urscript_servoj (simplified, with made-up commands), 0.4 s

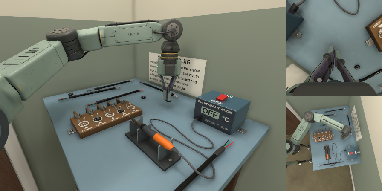R joints -46 108 86 87 -107 -95 93, 775 7 49, 0 0 -100, -71 71 0, 0. Torso joints 523. Base. Camera 325 -343 283, 62 68 -38, 74 -68 0
servoj([-0.8035, 1.8777, 1.4948, 1.5188, -1.8726, -1.6628, 1.6153])
rq_move(254)
set_torso([0.523])
set_base([0.000, 0.000, 0.0000])

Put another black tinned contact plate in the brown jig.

servoj([-0.8657, 1.9155, 1.4927, 1.5897, -1.9220, -1.6356, 1.2960])
rq_move(255)
set_base([0.000, 0.000, -0.0003])
